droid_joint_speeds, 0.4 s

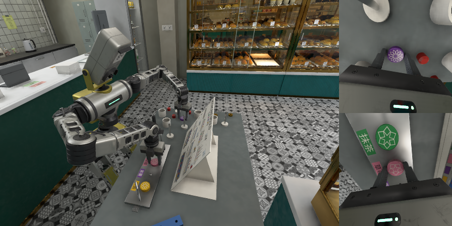R joints 98 25 -109 109 -88 73 -24, 380 -58 877, 0 0 -100, 96 29 0, 43. L joints 74 90 -87 122 -97 79 -57, 317 384 864, 0 0 -100, -100 0 0, 51. Torso joints 382. Base. Camera 783 -521 1529, -46 72 -52, 86 51 -6

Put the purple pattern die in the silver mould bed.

[-0.01, 0.00, 0.00, 0.00, 0.00, 0.00, 0.00, 0.48, 0.02, 0.00, 0.03, 0.01, 0.02, 0.04, 0.01, 0.74, 0.000, 0.000, 0.000, 0.000]
